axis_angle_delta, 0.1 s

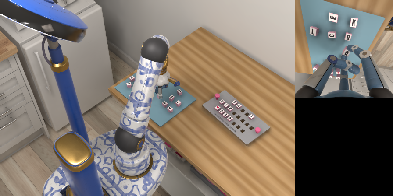R 412 214 76, 0 -1 -100, -95 30 0, 29, tips 0 29 102, 17 9 151, -17 11 152. Base. Camera -415 -717 1513, 40 50 -76, 75 -66 -5

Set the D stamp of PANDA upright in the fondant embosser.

position: 1.6 -3.7 0.6; rotation: -0.07 0.05 -1.00 8.5; gripper: 1.4; thumb: 0.0 -0.1 -0.1; index: -0.8 -0.1 -0.2; middle: 0.9 -0.1 -0.3
base: 0.0 0.0 0.0
